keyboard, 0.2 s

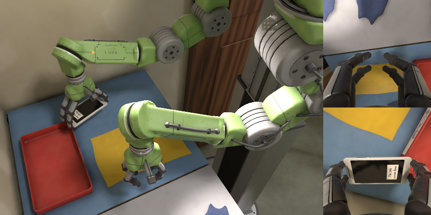R -263 750 646, 0 100 0, -66 0 -75, 126, tips 18 -79 143, 18 81 141, -18 81 141, -18 -80 142. L -44 721 375, 0 100 0, -96 0 -29, 28, tips 18 22 147, 18 -22 147, -18 -22 147, -18 22 147. Base. Camera 820, 1 75 66, 100 -1 0

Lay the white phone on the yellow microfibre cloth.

R> d32 f1 s22 q13 ring 0 1 0
